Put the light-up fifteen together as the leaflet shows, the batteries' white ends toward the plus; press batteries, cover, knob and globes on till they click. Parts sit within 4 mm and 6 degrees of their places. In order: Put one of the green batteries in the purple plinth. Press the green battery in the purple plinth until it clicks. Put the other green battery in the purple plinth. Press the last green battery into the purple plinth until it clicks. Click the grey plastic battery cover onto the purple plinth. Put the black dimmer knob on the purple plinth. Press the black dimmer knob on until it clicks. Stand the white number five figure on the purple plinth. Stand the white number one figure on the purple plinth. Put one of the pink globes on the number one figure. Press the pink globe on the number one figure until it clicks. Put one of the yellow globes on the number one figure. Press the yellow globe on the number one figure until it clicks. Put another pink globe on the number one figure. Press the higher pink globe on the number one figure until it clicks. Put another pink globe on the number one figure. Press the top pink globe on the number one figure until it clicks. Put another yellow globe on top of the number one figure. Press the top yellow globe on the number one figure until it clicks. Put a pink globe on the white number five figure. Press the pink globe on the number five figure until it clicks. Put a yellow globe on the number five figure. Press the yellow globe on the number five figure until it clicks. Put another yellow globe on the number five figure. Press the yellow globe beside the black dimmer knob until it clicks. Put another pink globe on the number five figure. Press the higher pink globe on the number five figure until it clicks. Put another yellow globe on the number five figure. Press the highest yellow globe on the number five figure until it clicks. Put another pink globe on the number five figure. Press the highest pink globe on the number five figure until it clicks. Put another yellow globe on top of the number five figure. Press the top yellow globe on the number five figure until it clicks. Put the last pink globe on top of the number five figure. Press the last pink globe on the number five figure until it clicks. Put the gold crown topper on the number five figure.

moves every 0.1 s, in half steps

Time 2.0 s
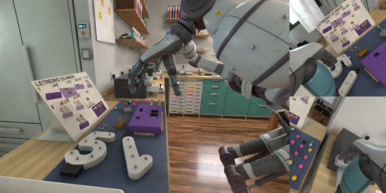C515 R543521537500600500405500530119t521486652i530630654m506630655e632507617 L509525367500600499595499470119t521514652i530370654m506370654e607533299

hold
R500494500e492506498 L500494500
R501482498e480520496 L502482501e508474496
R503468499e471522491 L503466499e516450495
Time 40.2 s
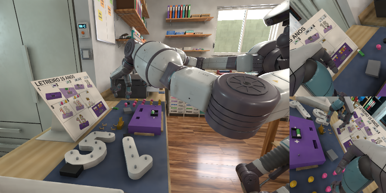C515 R509542500497600500422498438010t522536653i524580655m508554593e623513569 L468548437500600500587500451033t522481653i522409654m508445591e551524327

R607448539500518498500 L450536620501492504500t500498500i500501500m500500501
R596450535498516498500 L448534620501492504500i499493501e483496624
R575462528498512498500 L450536620501492504500e488492629
R549476519499506496500 L450538618501494506500e496494632
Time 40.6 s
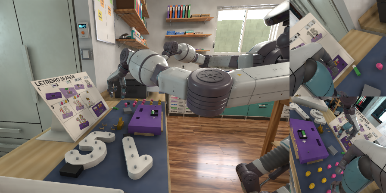C515 R528533506497600500416498446010t522536653i524580655m508554593e642509578 L457555463500600500590500455037t522481653i521403655m508445593e547523355

R521490509 L451546614501494504500e505494637
R502496502500500498500 L460546590e510496614
L477548552e511510563
L490538516e506518517
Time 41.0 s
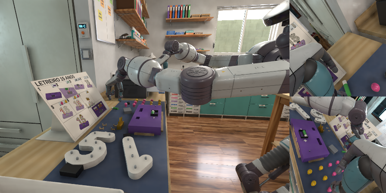C515 R529533507499600500415499447010t522536653i524580655m508554593e644508578 L451565479499600500590500457037t522481653i521403655m508445593e548523379

Le501512496
hold
L500500500
hold
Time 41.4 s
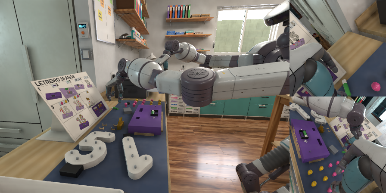C515 R529532507499600500415499447010t522536653i524580655m508554593e644508578 L451566478498600500590502457037t522481653i521403655m508445593e548524378

hold
L502516500500500502500
L506530499501502504500
L506538499
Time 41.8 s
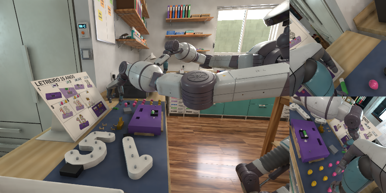C515 R529532507499600500415499447010t522536653i524580655m508554593e644508578 L451571478496600501590503457037t522481653i521403655m508445593e548527377

L500532498
L500530500
L500528500
L500516500
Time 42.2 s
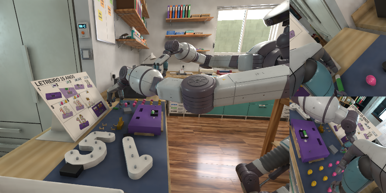C515 R529533507499600500415499447010t522536653i524580655m508554593e644508578 L451577478497600501590503457037t522481653i521403655m508445593e549531377

hold
L500500500
hold
Lt500497500i500502500
Lt499494500i500505500
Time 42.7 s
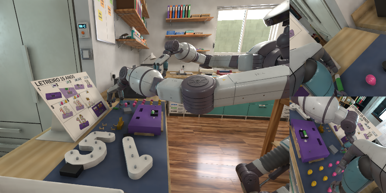C515 R529532507499600500415499447010t522536653i524580655m508554593e644508578 L451577478496600501590504457035t522480653i521404655m508445593e549531377

hold
Lt500495500i501505500
Lt500496500i500506500
Lt500496500i500506500
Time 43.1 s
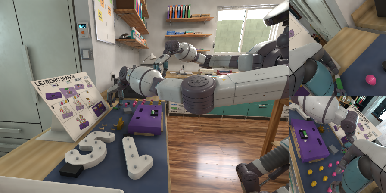C515 R529532507499600500415499447010t522536653i524580655m508554593e644508578 L451577478496600501590504457027t521474653i522409655m508445593e549531377

Lt500496500i500506500
Lt501498499i501503499
Lt501495499i501506499m500500497
Lm500501496
L500498498t500494499i500506499
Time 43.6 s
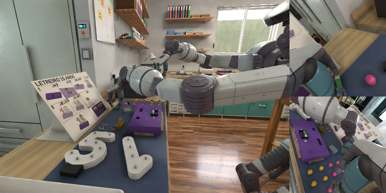C515 R529532507499600500415499447010t522536653i524580655m508554593e644508578 L451577478496600501590504457022t522472653i523413654m508445591e549531377

L500488498i500505499m500500496
L502472498t500496499
R500500500 L516446488500510500500t500497500i500503500m500500497e491478467
L539428472500522500500t500496500i500503500m500500496e489478433
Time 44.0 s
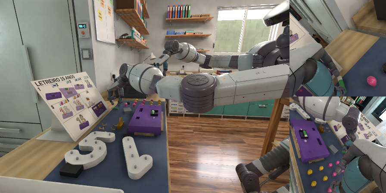C515 R529533507499600500415499447010t522536653i524580655m508554593e644508578 L453571477496600501589504454015t522467652i523418654m508446587e548528374

L571432447500540500500t499503501i499497501m500500506e491496392
L599452429500554498500t500501501i500499501e499516367
L606476420499562496500t500498501i500501501e509526367
L569492448499542496500e509516420
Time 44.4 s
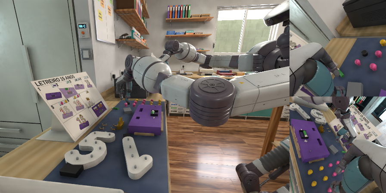C515 R529533507499600500415499447010t522536653i524580655m508554593e645508578 L468560466495600501572504430016t521468653i523417655m508446592e548530348

Lt500495500i501505500
L505504503t500495500i501505500
Lt499495500i500505500
L500500500i500505500
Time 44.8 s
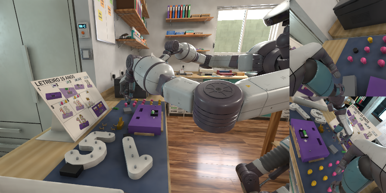C515 R529533507499600500415499447010t522536653i524580655m508554593e645508578 L474560462497600501562503422006t522461653i524424655m508446593e549531345

Lt499496500i500505500
Lt500495500i501505500
Li500505500
L500502502t501495500i501505500
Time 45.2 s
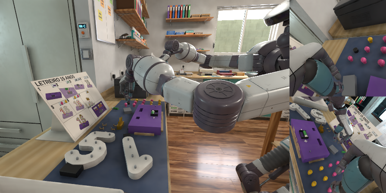C515 R529532507499600500415499447010t522536653i524580655m508554593e644508578 L474560462497600501562503422000t521456653i524429655m508446593e549531345

Lt500495500i501506500
L495502505500496500500t500502500i500497500
L469506521500482500500t500507500i499492500
L443512538500468500500t500511500i498488499
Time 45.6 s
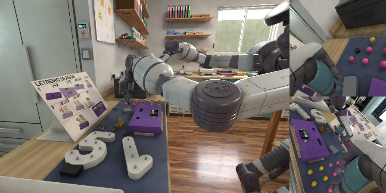C515 R529532506499600500415499447010t522536653i524580655m508554593e644508578 L472561463497600501567503426000t521455653i525430655m508446593e548531348

L430516548500462500500t500512500i498487500
L430518550500460500500t500512500i498488500
L435520543500464502500t500511500i499488500
L445524536501470504500t500511500i499488500
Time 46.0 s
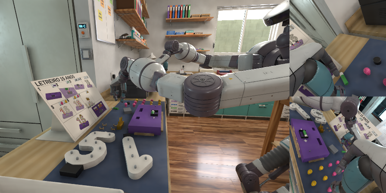C515 R529533507499600500415499447010t522536653i524580655m508554593e644508578 L457564473499600501584502446019t521469653i522415655m508446593e547528367

L459536526501478504500t500512500i499488500e504496558
L474540518501486504500e503502538
L485526508
L496510503500498502500
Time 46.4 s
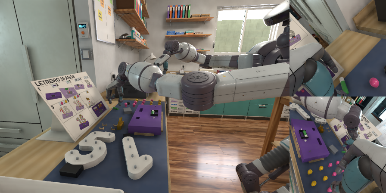C515 R529533507499600500415499447010t522536653i524580655m508554593e644508578 L451571478498600501590503456036t521481653i522403655m508446593e549527376

hold
L500500498
L498504498
L498516498
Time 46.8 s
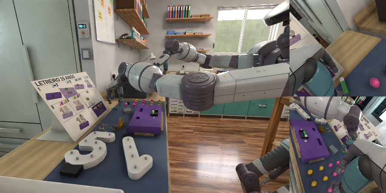C515 R529532507499600500415499447010t522536653i524580655m508554593e645508578 L451571477497600501590503456037t521481653i522403655m508446593e549528376

L498530498
L498534498
L500528498
L500514500
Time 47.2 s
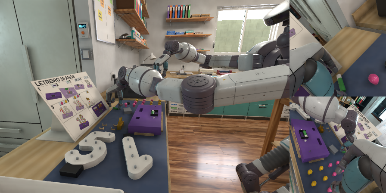C515 R529533507499600500415499447010t522536653i524580655m508554593e645508578 L450578477497600501590503456037t521481653i522403655m508446593e549531376

hold
hold
hold
L500500500498500500500t500496500i500503500
Lt500493500i500506500
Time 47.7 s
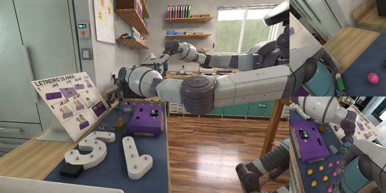C515 R529532507499600500415499447010t522536653i524580655m508554593e645508578 L450578477497600501590503456036t521481653i522403655m508446593e549531377

hold
Lt500495500i500507500
Lt500501500i500503500
Lt500497499i501506499m500500499
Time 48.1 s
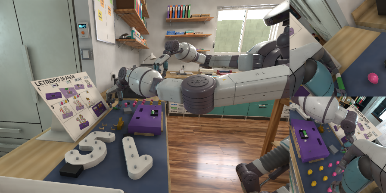C515 R529532507499600500415499447010t522536653i524580655m508554593e645508578 L450578477497600500590503456029t521476654i522409655m508446593e549531377

Lt501492498i502510498m500500496
Lt501487498i502512498
L500498500i501511498m500500496
L500484500t501487498i501512498m500500496
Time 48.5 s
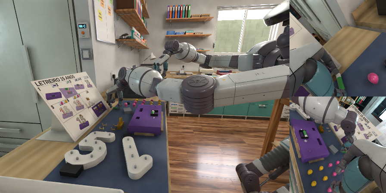C515 R529533507499600500415499447010t522536653i524580655m508554593e645508578 L450578477497600500590503456027t521475653i522410655m508446588e549531377

L506466497500502500500m500500496
L520442487500510500500m500500496
L542428470502522500500e488484427
L573434447502540500500m500500496e490496386
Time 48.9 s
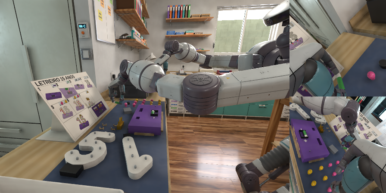C515 R529533507499600500415499447010t522536653i524580655m508554593e645508578 L457565473496600501584504446026t521475653i522410655m509445584e548528369

L597454428500556498500e501514365
L610478418500564498500m500500496e511528365
L614490417499568496500e519528376
L616498417497570494500m500499498e525526389
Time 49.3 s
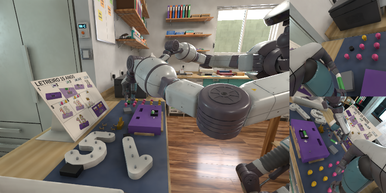C515 R529532507499600500415499447010t522536653i524580655m508554593e645508578 L477561458496600502556504417027t521475653i522410655m509445580e550533340

L614496419499570494500e526522401
L614496419499570494500e528520413
L614496417499566494500e529516421
L612494420497558494500
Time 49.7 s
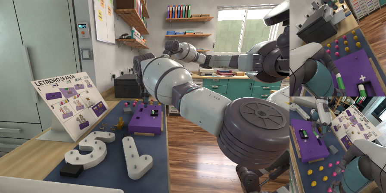C515 R529532507499600500415499447010t522536653i524580655m508554593e645508578 L504559439497600503505503400027t521475653i522410655m509445579e556537320

L601498427497548494500
L564514455499530494500
L526528482499514496500
hold
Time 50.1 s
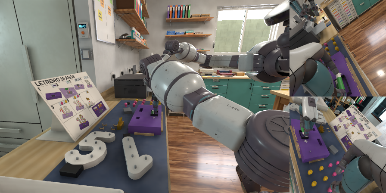C515 R529532507499600500415499447010t522536653i524580655m508554593e645508578 L516563431498600503486502401027t521475653i522410655m509445579e561540310

L500508500
L500500500
hold
L500500500500500498500
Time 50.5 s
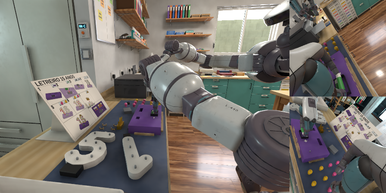C515 R529532507499600500415499447010t522536653i524580655m508554593e645508578 L516563431499600502486502401027t521475653i522410655m509445579e561541310

L500504498502500498500
L500508498504500499500
L502514498
L502518498
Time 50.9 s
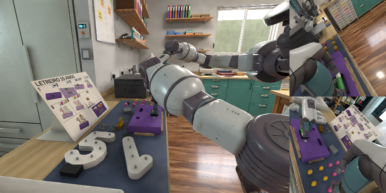C515 R529532507499600500415499447010t522536653i524580655m508554593e645508578 L516565430500600504486504401027t521475653i522410655m509445579e562542310

L500512500
hold
L500500500
hold
Lt501492499i501508499
Lt500498500i500502500
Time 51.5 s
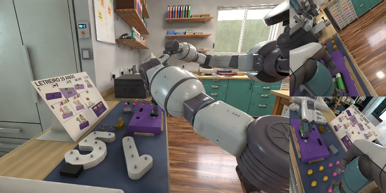C515 R529532507499600500415499447010t522536653i524580655m508554593e645508578 L516566430500600504486504401027t522475653i522410655m509445579e562543310

Lt500501500i500499500
hold
Lt500501500i500499500
Lt500501500
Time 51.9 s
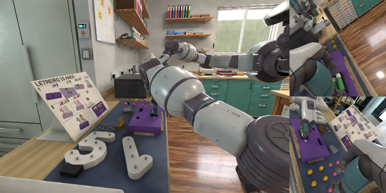C515 R529532507499600500415499447010t522536653i524580655m508554593e645508578 L516566430500600504486504401030t521477653i522408655m509445579e562543310

Lt500503500i499498500
Li500498500
Lt500502500i500497500m500501502
Lt500499500i500499500m500501507
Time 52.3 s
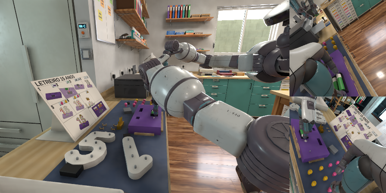C515 R529532507499600500415499447010t522536653i524580655m508554593e645508578 L516566430500600504486504401033t521479653i522406655m509445580e562543310

L500498500t500499500m500500507
L498488500m500500508
L498478502m500500507
Lm500500506
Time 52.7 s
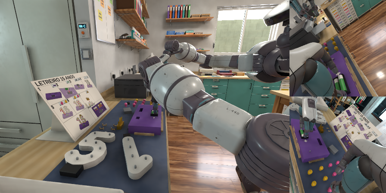C515 R529532507499600500415499447010t522536653i524580655m508554593e645508578 L516563431500600504486504401032t521478653i521406655m509446590e562542310

L500494502m500500504
L500500500
hold
Lt500498500i500504500
Lt500495500i501507500
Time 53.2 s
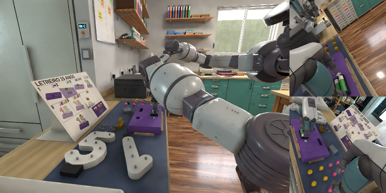C515 R529532507499600500415499447010t522536653i524580655m508554593e645508578 L516563431500600504486504401030t521477653i522407655m509446592e562542310

Lt500491500i501510500
Lt500489500i501511500
Lt500489500i501511500
Lt500490500i501507500
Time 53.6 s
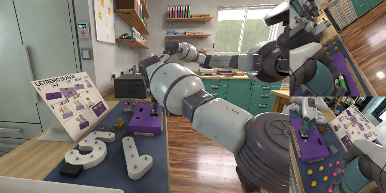C515 R529532507499600500415499447010t522536653i524580655m508554593e645508578 L516563431500600504486504401012t521465653i523420655m509446592e562542310

Lt500499500i500502499
Lt500495498i501509497m500500499
Lt500497498i501507498m500500498
Lt500495499i501508499m500500497
